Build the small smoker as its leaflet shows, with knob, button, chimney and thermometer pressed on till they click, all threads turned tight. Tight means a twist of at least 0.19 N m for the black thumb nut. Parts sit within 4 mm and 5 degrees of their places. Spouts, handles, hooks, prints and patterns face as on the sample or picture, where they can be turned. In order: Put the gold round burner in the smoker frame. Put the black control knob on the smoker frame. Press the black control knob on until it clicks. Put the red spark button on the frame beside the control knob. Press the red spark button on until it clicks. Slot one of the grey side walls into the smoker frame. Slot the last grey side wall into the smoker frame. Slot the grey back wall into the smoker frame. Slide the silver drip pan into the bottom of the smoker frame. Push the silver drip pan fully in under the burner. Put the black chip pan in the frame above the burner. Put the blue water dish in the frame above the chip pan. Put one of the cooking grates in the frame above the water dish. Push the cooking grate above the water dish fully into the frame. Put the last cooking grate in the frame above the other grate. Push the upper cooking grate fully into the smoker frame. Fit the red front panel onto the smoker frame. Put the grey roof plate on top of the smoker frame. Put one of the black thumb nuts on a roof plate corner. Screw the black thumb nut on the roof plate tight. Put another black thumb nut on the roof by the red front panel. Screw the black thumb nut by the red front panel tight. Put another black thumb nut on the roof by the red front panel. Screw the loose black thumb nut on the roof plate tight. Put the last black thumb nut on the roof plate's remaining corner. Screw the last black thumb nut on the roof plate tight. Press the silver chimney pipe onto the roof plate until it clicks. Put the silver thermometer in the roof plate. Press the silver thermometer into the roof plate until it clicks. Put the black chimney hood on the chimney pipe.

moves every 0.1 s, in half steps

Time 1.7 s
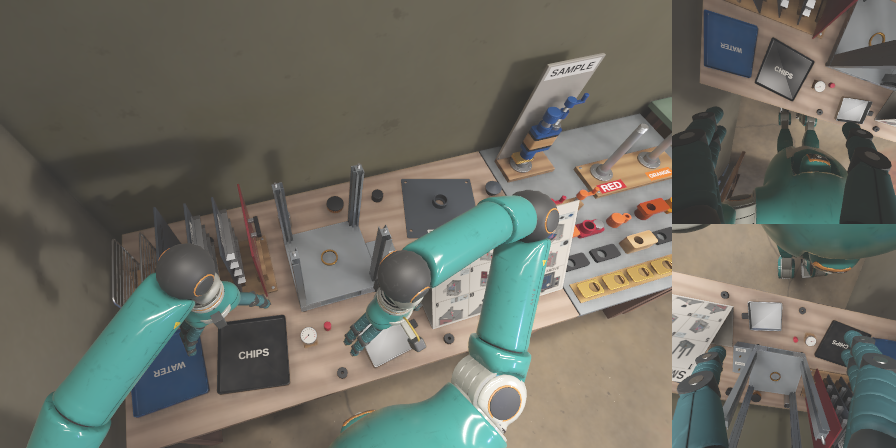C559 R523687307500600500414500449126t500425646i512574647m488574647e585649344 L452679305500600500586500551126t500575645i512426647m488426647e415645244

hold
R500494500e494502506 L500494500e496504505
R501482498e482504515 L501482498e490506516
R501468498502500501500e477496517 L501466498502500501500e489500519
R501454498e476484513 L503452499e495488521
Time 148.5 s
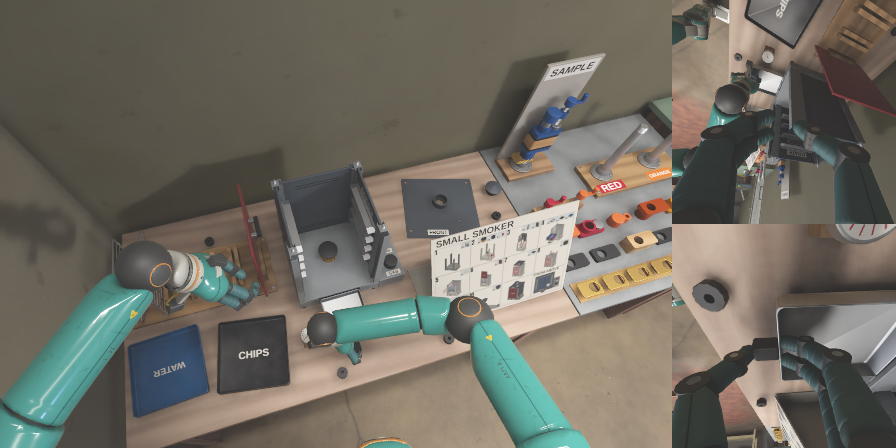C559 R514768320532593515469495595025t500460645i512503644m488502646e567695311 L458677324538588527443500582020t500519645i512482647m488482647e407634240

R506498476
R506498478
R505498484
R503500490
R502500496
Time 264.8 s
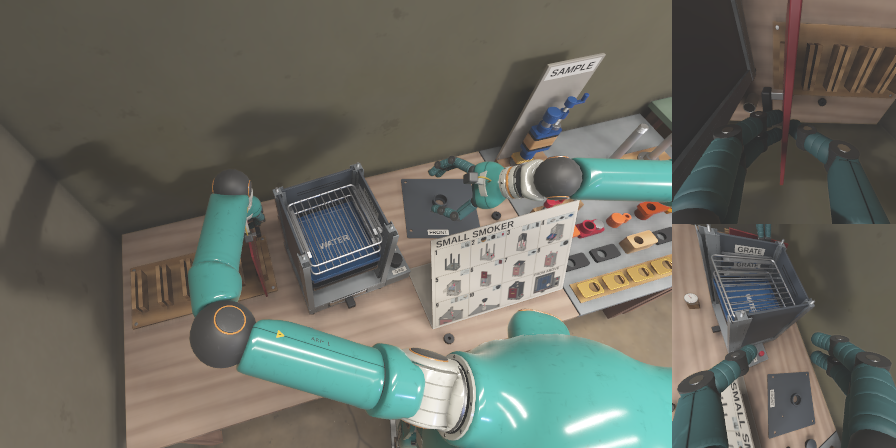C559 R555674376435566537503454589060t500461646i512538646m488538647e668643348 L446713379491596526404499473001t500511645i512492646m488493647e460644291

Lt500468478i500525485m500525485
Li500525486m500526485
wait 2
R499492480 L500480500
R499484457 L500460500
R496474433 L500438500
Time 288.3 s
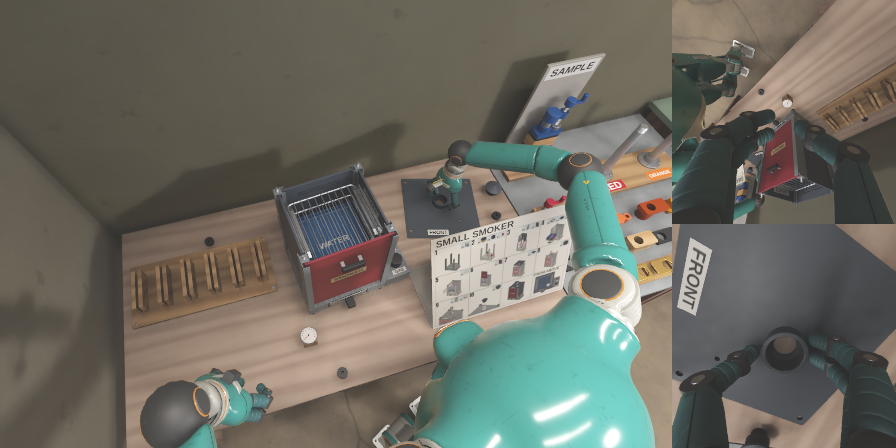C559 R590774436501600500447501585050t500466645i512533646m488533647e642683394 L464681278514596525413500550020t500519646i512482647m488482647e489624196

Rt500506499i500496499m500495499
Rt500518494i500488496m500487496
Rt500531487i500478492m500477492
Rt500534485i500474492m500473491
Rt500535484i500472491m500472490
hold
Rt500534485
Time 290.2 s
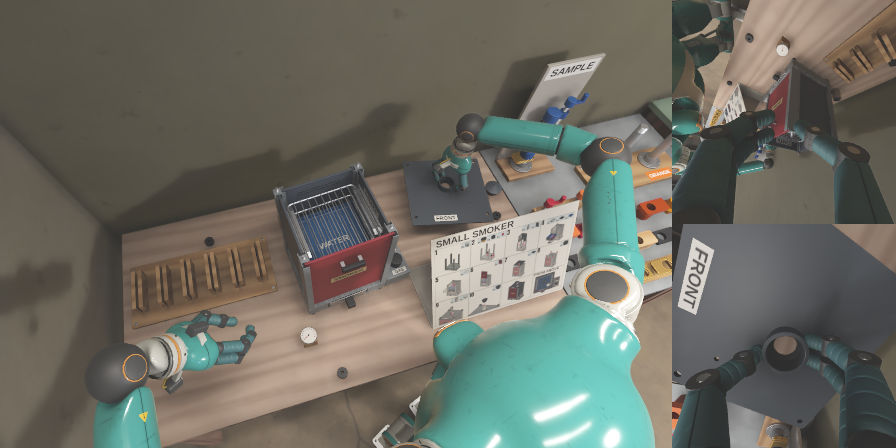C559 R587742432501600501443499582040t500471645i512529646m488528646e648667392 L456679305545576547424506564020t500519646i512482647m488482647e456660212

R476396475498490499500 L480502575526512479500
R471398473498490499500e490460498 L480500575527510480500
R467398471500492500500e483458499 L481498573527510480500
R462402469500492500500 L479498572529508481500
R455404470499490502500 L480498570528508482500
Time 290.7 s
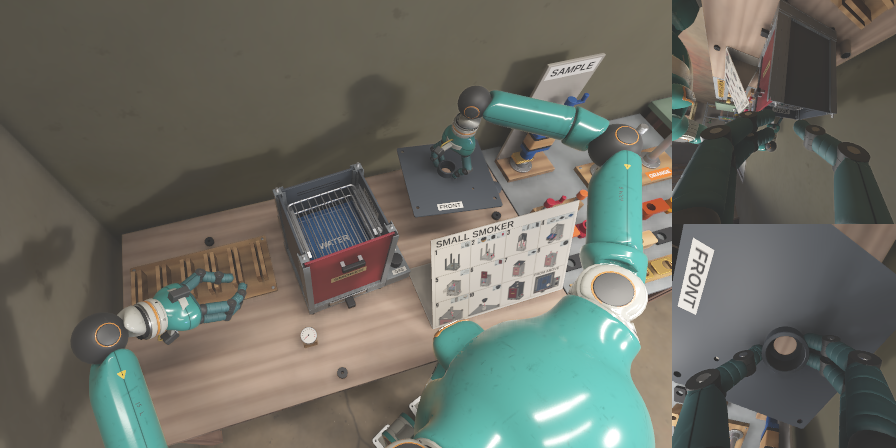C559 R578715425501600501436499577040t500471645i512529646m488528646e645657391 L451678325563552557432503573020t500520646i512482647m488482647e449677232

R449410467498490499500 L483502558522506486500
R445412467498492499500 L489500541516504490500
R438418462498492499500 L494498522510502494500
R432424461500490500500 L498498508
R425434458500490500500e430470498
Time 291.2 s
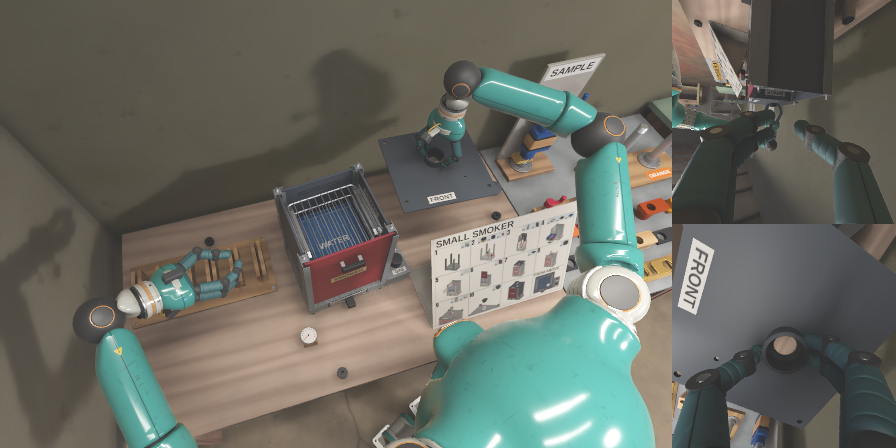C559 R564695417501600500431500572040t500471645i512529646m488528646e631650392 L449678335570539561435499576020t500520646i512482647m488482647e449683243

R419442455500490500500e423470494
R414452453500492500500e418476492
R410462451500492500500e413480487
R409474450500490500500e413484483
R408480447499490502500e413486478
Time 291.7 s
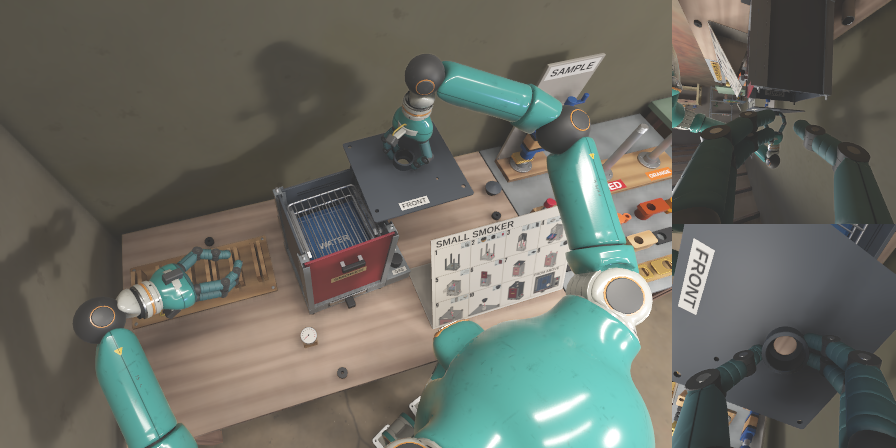C559 R539682403501600501424500565040t500471645i512529646m488528646e609644389 L449678335569539561434499575020t500520646i512482647m488482647e449683242

R406490446499492502500e413492474
R406496446500492500500e412494467
R409504445e412498462
R409510445e414502457
R411514449e417504452
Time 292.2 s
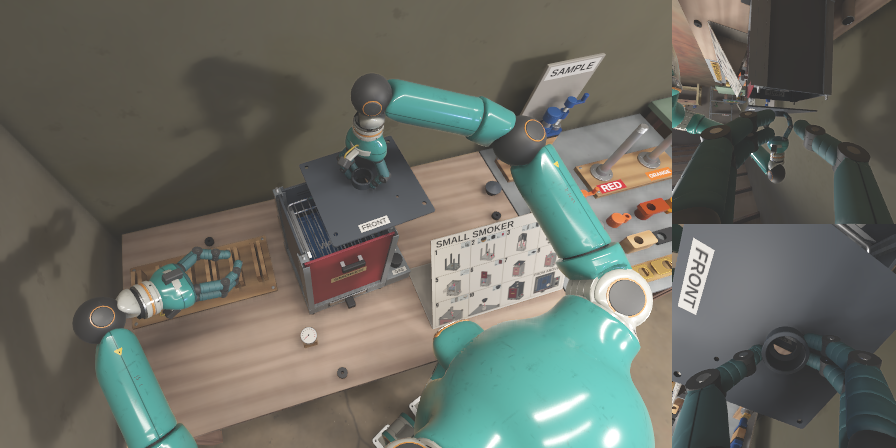C559 R514682389501600500421501561040t500471645i512529646m488528646e585643380 L449678335569539561434499575020t500520646i512482647m488482647e449683242

R417516452e420508449 L500500500
R436514463e441510456
R458512478e462508469
R480504491e481502484
R493500497e494502493
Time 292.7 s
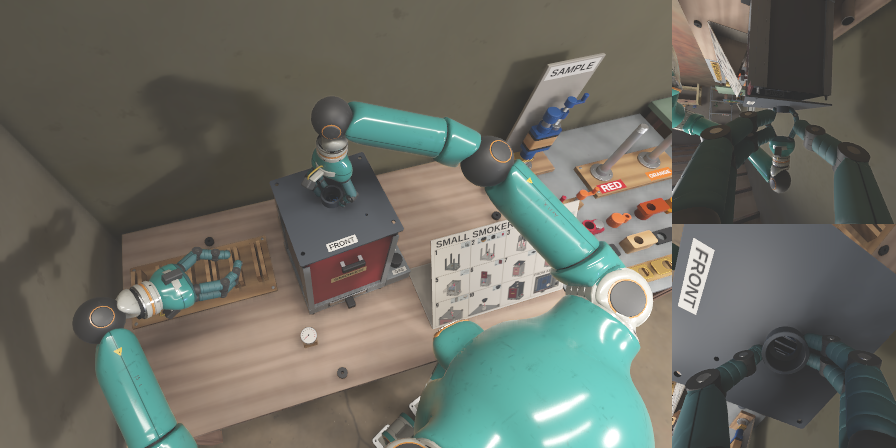C559 R499686380501600501421500561040t500471645i512529646m488528646e571645370 L449678335569539561434499575020t500520646i512482647m488482647e449683243

hold
hold
hold
hold
hold
hold
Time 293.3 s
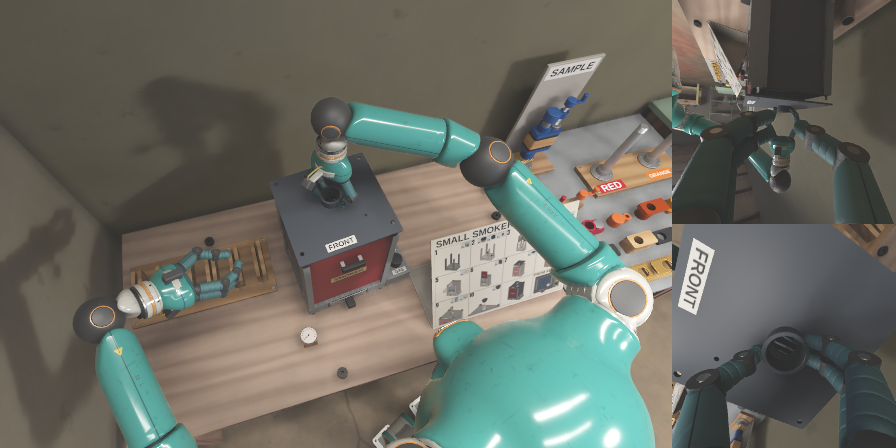C559 R499686380501600501421500561040t500471645i512529646m488528646e571645370 L449678335569539561434499575020t500520646i512482647m488482647e449683243

hold
R502500501497500501500
R503502504496498503500
R502506505496498505500
R501508503
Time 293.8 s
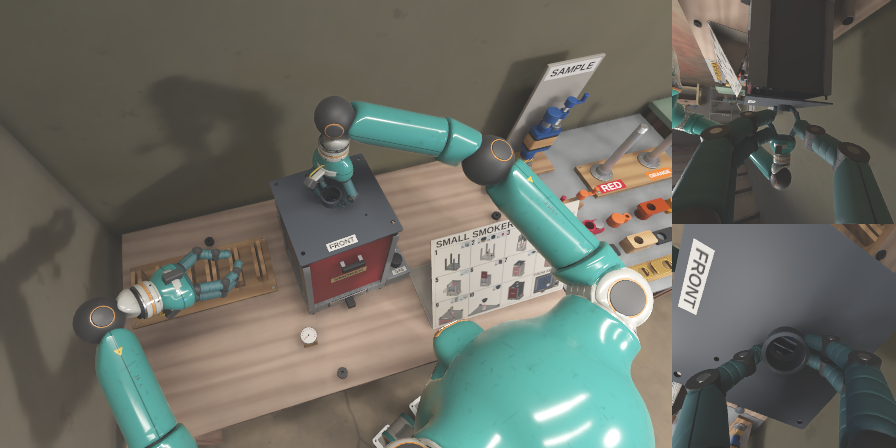C559 R499687381499600499420499560040t500471645i512529646m488528646e572646372 L449678335569539561434499575020t500520646i512482647m488482647e449683243

R500508500497500501500
R500508500
R500510500
R502510501
R502512501
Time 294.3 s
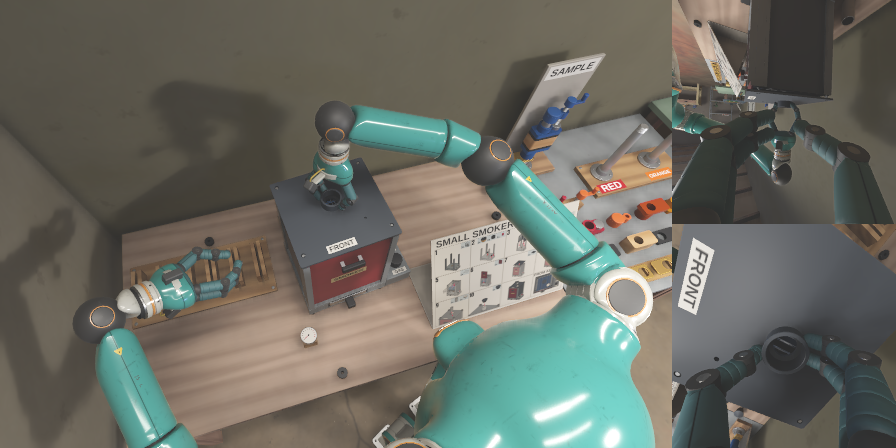C559 R499691381498600498420500560040t500471645i512529646m488528646e573648373 L449678335569539561434499575020t500520646i512482647m488482647e449683243

R501512498
R501508498
hold
R500498500
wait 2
R501500498t500518494i500485496m500485496
Rt500500501i500499500m500499500
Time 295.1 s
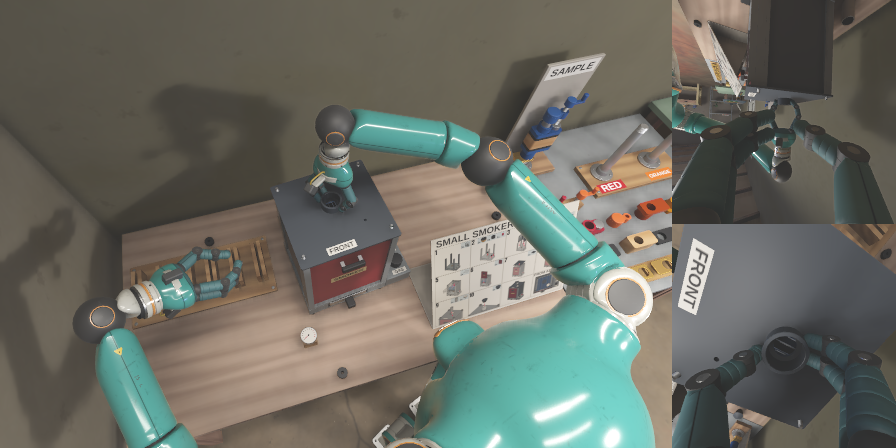C559 R499693381498600498420500560042t500470645i512529646m488529646e573649374 L449678335569539561434499575020t500520646i512482647m488482647e449683243

Rt500499500i500501500m500501500
Rt500498500i500502500m500502500
Rt500497499i500503500m500503500
Ri500503500m500503500
hold
Rt500498500m500502500
Rt500498501i500501500
Ri500501500
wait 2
R500478500
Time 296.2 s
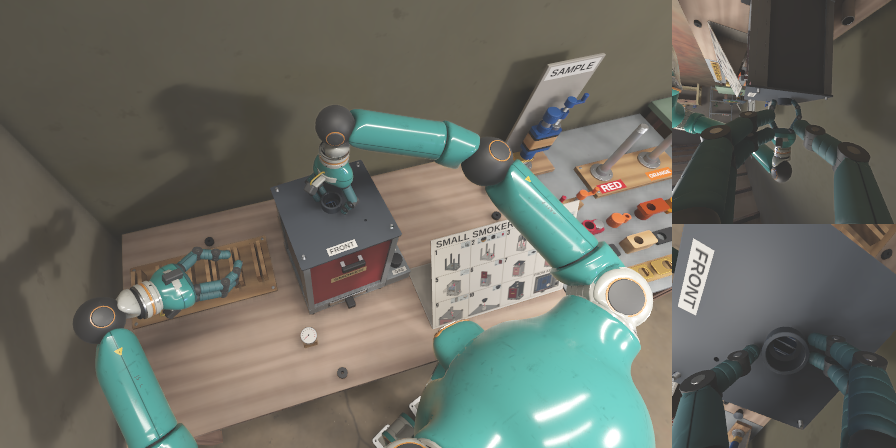C559 R499693381498600498420500560053t500464645i512534646m488534646e573649374 L449678335569539561434499575020t500520646i512482647m488482647e449683243

R506458501t500504500i500496500m500496500
R535450501i500497500m500497500e532468513
R567458503t500516496i500488498m500488498
R594474512t500505499i500497500m500497500
R604494518503502499500t500498501i500501501m500501501
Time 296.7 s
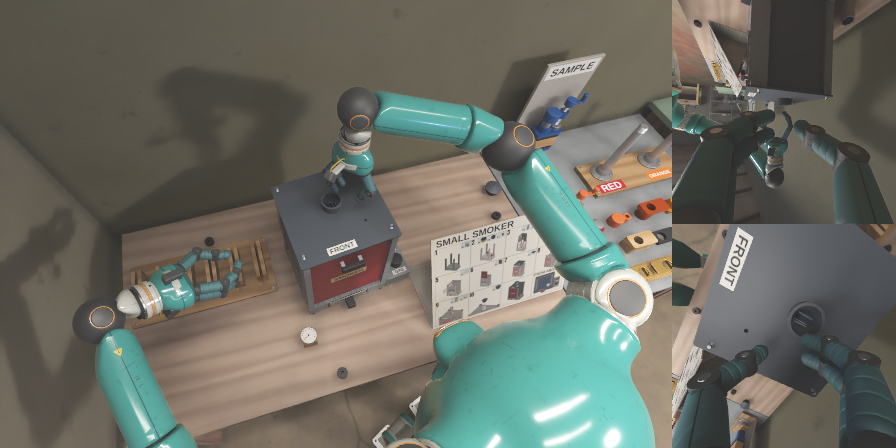C559 R511683382498600498420499560034t500475643i512526645m488526645e585644380 L449678335569539561434499575020t500520646i512482647m488482647e449683243

R606512524501504498500i500504501
R604522527501506498500e605508541
R602530533501508498500m500501500e606510533
R598534536501508498500e599514525
R596542537499508497500e597522520
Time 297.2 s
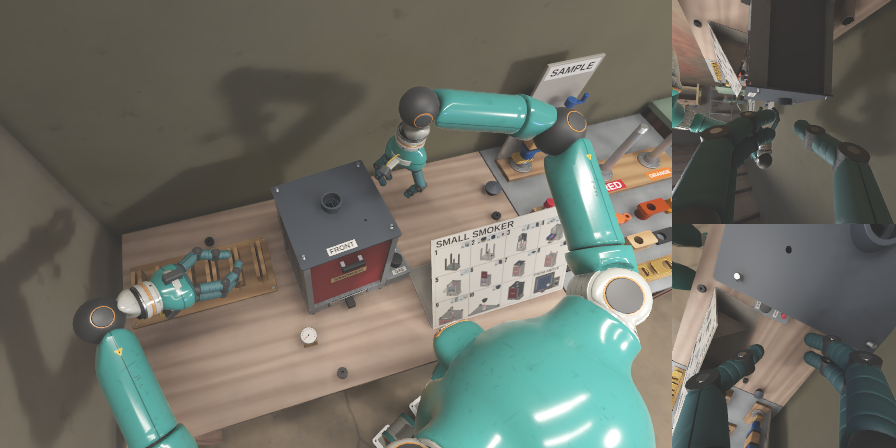C559 R539689390498600500424499565044t500469646i512530647m488530647e613646391 L449678335569539561434499575020t500520646i512482647m488482647e449683243

R594542536501508498500e597518511
R592548535501508498500
R591552537501508498500
R588558538501510498500
R587556537500510500500
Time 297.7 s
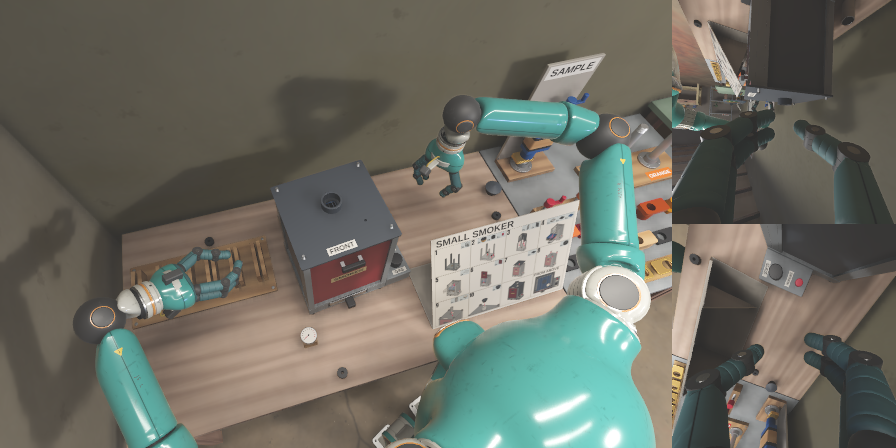C559 R564702399499600501429499571044t500469646i512530647m488530647e638652392 L449678335569539561434499575020t500520646i512482647m488482647e449683242

R585558536500508500500
R586560534501508498500
R584564533501508498500
R582564532500508500500
R583566531500508500500
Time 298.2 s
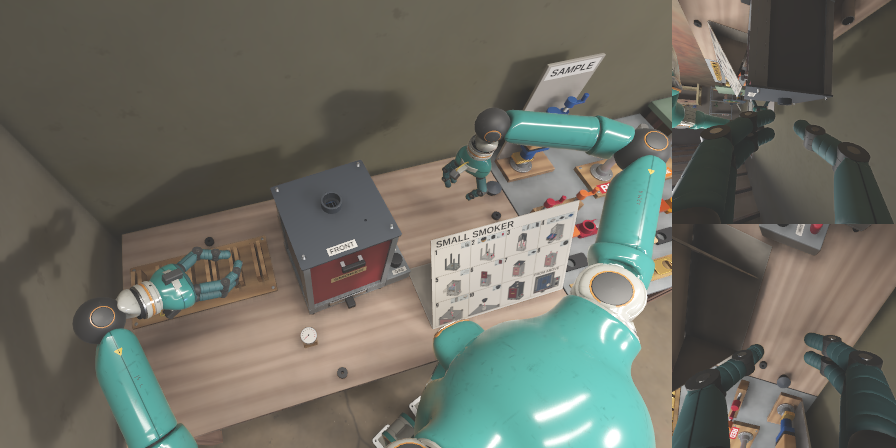C559 R587719408500600501435499576044t500469646i512530647m488530647e659656386 L449678335569539561434499575020t500520646i512482647m488482647e449683242

R581568530500508500500
R579570529498508499500
R579570529500508500500
R579570529501508498500
R578572526501508498500
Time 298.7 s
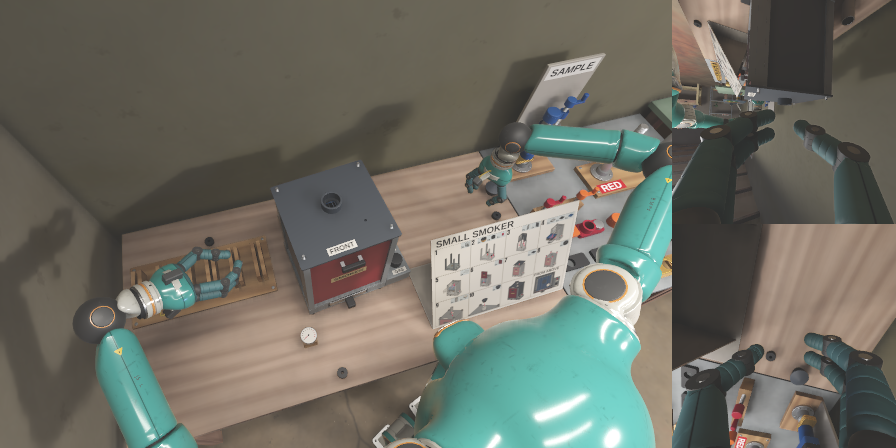C559 R609737416501600501440500580044t500469646i512530647m488530647e671658379 L449678335569539561434499575020t500520646i512482647m488482647e449683243

R577574523500508500500
R578574522500508500500
R575574520500508500500
R569570517500508500500
R554556512
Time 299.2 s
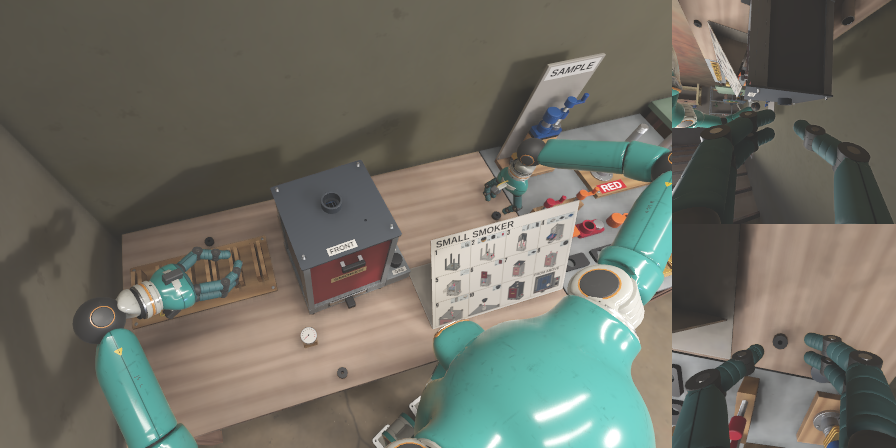C559 R630757421501600500446501584044t500469646i512530647m488530647e675660376 L449678335569539561434499575020t500520646i512482647m488482647e449683242

R536538508500502500500
R518520504500502500500
R506506501e495494502
R502500501e497494501
Re500500500
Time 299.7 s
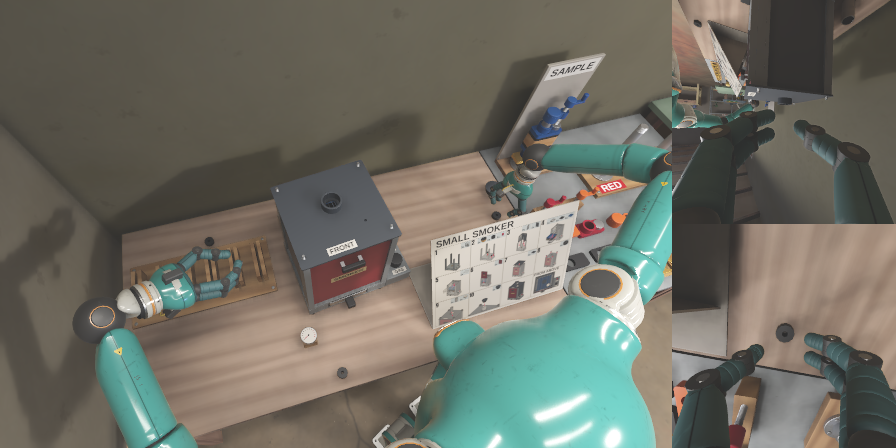C559 R635762422501600500447501585044t500469646i512530647m488530647e675660376 L449677335569539561434499575020t500520646i512482647m488482647e449683242

hold
hold
hold
hold
R496518498t500505500i500495500m500495500
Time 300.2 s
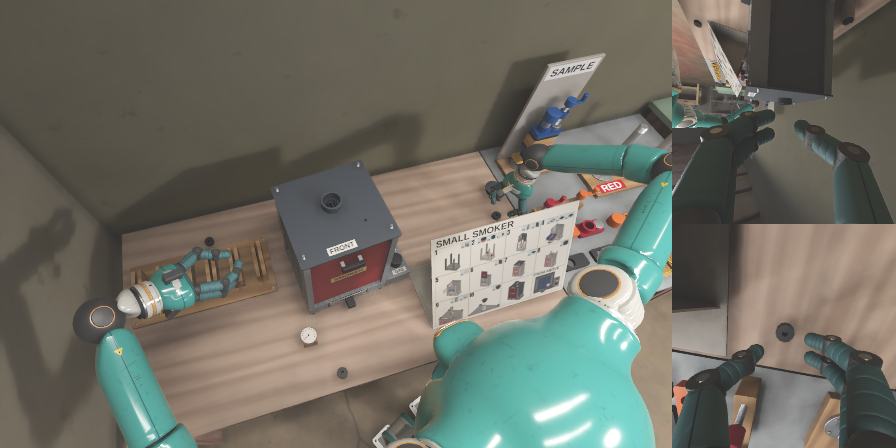C559 R635763422501600500447500585044t500469646i512530647m488530647e675661376 L449678335569539561434499575020t500520646i512482647m488482647e449683242

R496536498
R496544498t500501500i500499500m500499500
R498540499t500508498i500495499m500494499
R500536500t500501500i500499500m500499500
R501532498t500506498i500495499m500495499
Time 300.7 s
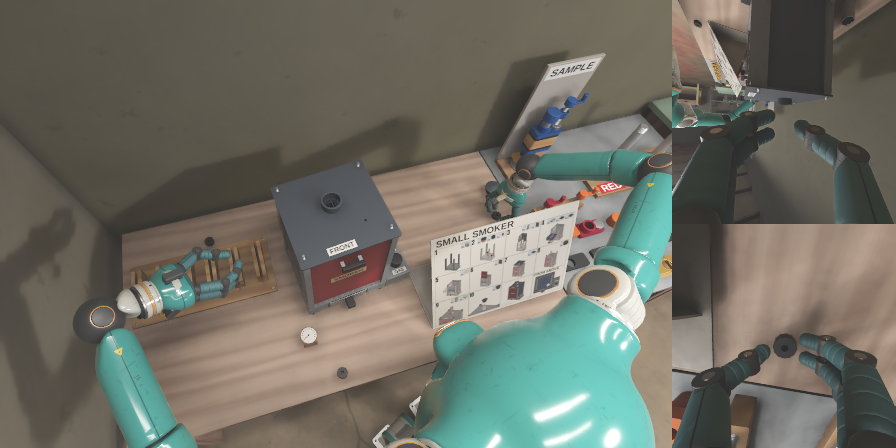C559 R635773422501600500447501585031t500476645i512525646m488524646e673666379 L449678335569539561434499575020t500520646i512482647m488482647e449683243

R500518500t500498501i500500501m500501501
R500506500
Rt500497501m500502500
Rt500504500i500496500m500495500
Rt500505500i500494500
Rt500505500i500494500m500495500
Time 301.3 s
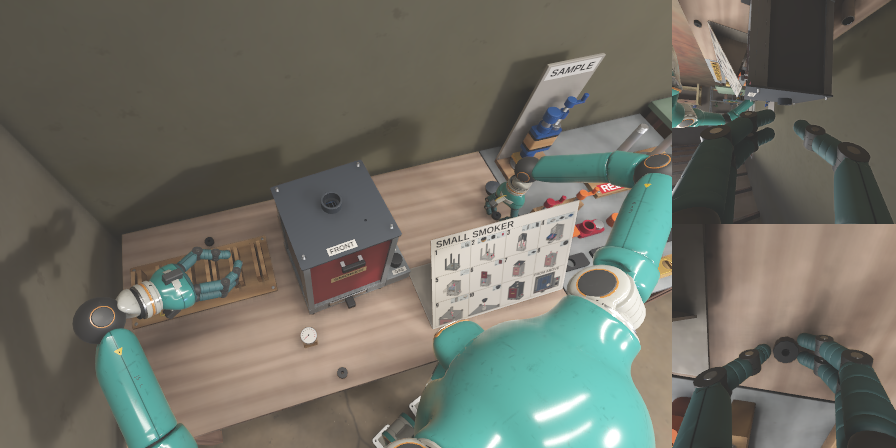C559 R635775422501600500447501585029t500477645i512523647m488523647e672667380 L449678335569539561434499575020t500520646i512482647m488482647e449683242

Rt500501500i500499500m500499500
Rt500508498i500493498m500493498
Rt500516493i500487495m500486495
Rt500522490i500483493m500482493
Rt500519492i500486495m500484494
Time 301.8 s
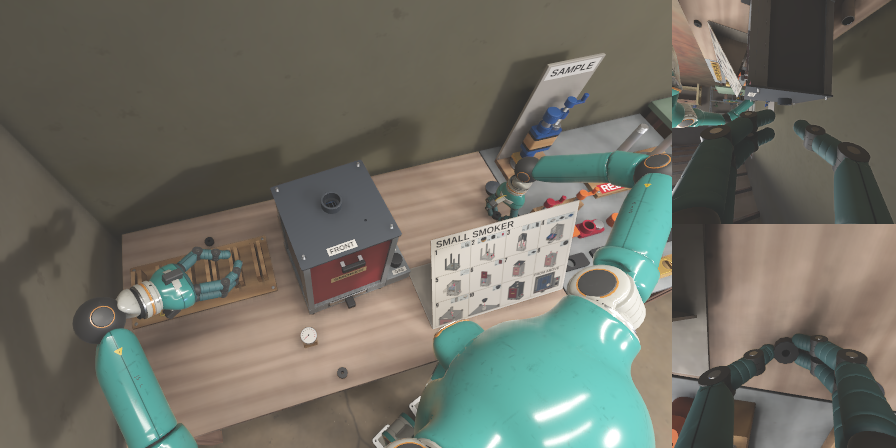C559 R635775422501600500447501585018t500483644i512516646m488518646e672667380 L449678335569539561434499575020t500520646i512482647m488482647e449683242

Rt500517493
hold
Ri500487496
R500496500t500515494i500488496m500485495
R500480500
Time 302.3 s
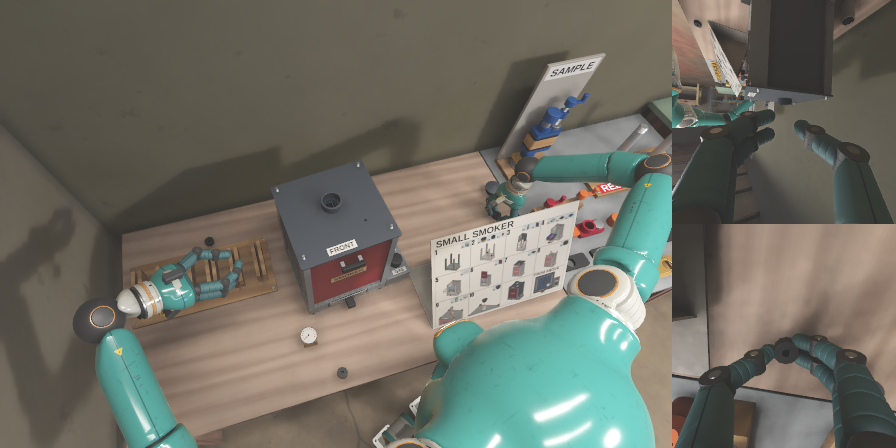C559 R635775422501600500447501585017t500483644i512516646m488518646e672667380 L449678335569539561434499575020t500520646i512482647m488482647e449683243

R496458500i500489496m500486495
R480438500t500514494
R461426497m500487495
R443422495t500513495i500490496m500487496
R427424494
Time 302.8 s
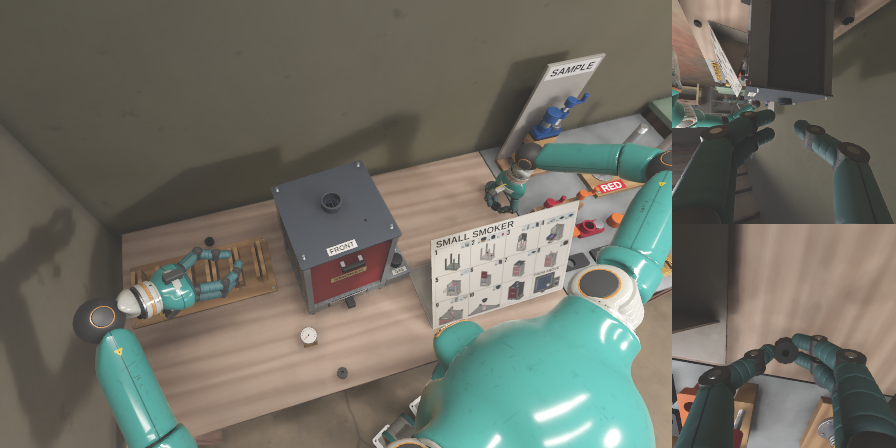C559 R627758421501600500448500585018t500483644i512516646m488518646e674661378 L449678335569539561434499575020t500520646i512482647m488482647e449683243

R417428494e476490517
R412430494m500488496e469492523
R411432496e461496526
R412438494t500512495i500491497
R410432495
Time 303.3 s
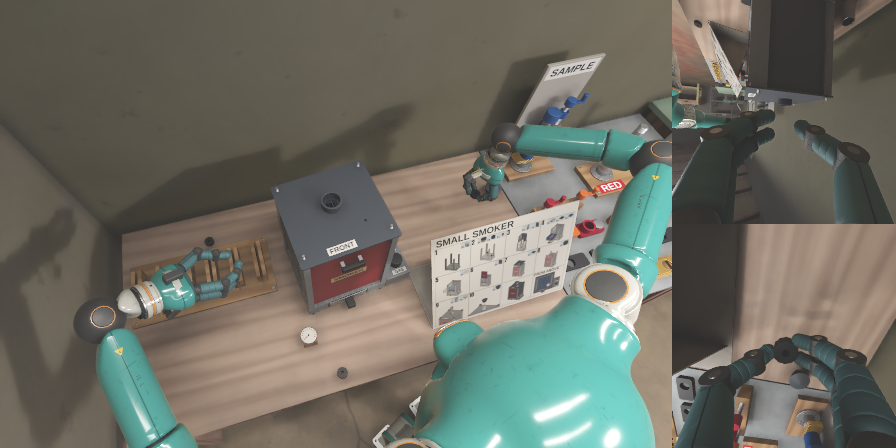C559 R604740420501600500448500585018t500482645i512516646m488518647e665660383 L449678335569539561434499575020t500520646i512482647m488482647e449683243

R410436495
R410438495i500492497
R410438495
R408438494
R408438494e421486522
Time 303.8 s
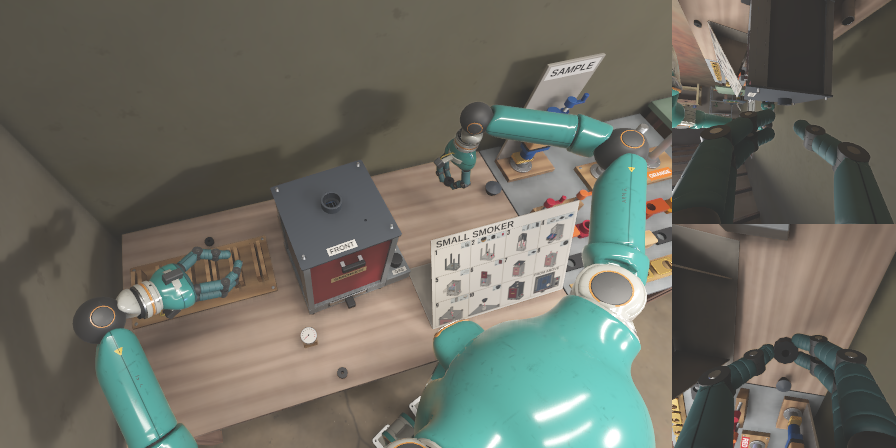C559 R579723419501600500448500585018t500482645i512516646m488518647e648660391 L449678335569539561434499575020t500520646i512482647m488482647e449683243

R410438495e419482517
R410438493e416484513
R409440492e412480507
R409440492e408480503
R409436492
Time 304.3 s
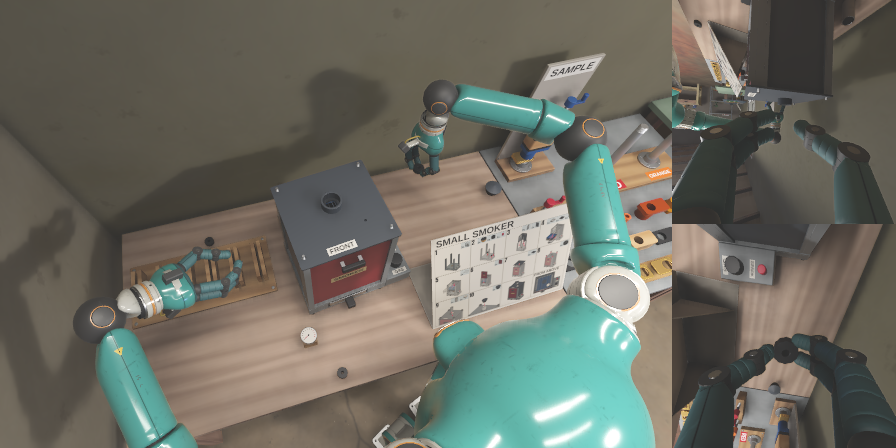C559 R554706417501600500448500585018t500482645i512516646m488518647e625654394 L449678335569539561434499575020t500520646i512482647m488482647e449683243

R409442490
R406440488
R407442487
R408448485
R411456482
